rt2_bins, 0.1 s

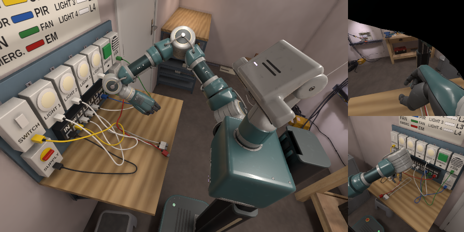R 375 -255 208, -31 -59 -75, -90 44 3, 14, tips 15 26 124, 15 68 126, 6 44 74, -10 40 66, -22 39 59. Base. Camera 253 312 738, 3 -71 -71, -97 -19 15

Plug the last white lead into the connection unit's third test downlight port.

0 120 139 126 129 129 98 217 128 128 128 128 128 128 128 128 128 128 128 128 128 128 128 128 128 128
